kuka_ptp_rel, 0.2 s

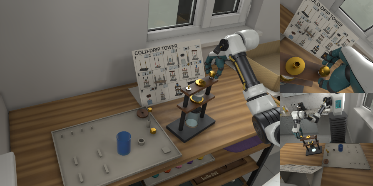R joints 47 36 78 29 -89 0, 581 -498 276, -1 -1 -100, 99 -17 -1, 34, tips 15 23 124, 24 72 126, 6 71 125, -10 41 63, -22 39 57. Torso joints 372. Base. Camera 12 274 825, 66 -45 -60, -54 -84 4

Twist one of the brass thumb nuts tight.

PTP_REL {A1 5.72, A2 1.54, A3 -9.03, A4 11.55, A5 -2.57, A6 -21.50}
GRIP(24.3)
SET_thumb({thumb_x -0.3, thumb_y 4.9, thumb_z -0.1})
SET_index({index_x -1.0, index_y -6.1, index_z -1.0})
SET_middle({middle_x 0.0, middle_y -5.1, middle_z 0.0})
SET_ring({ring_x 0.0, ring_y -1.2, ring_z 3.0})
SET_little({little_x 0.9, little_y 0.1, little_z 2.1})
